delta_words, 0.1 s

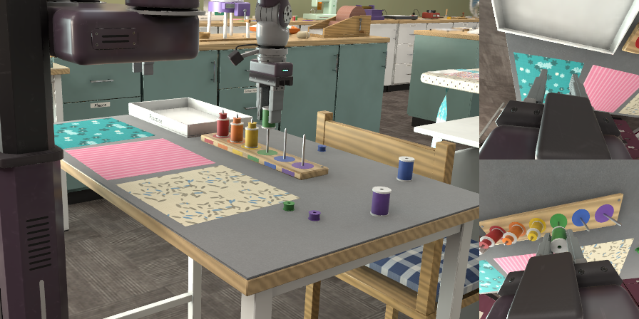R 74 277 1327, 0 100 0, 59 0 -81, 30. L -251 219 1610, 0 100 0, 59 0 -80, 46. Base. Camera 378, 1 28 96, 100 -3 0

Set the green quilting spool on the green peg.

R left 1 down 6 tipaway 0 close 3 L right 0 tipaway 0 B500500500
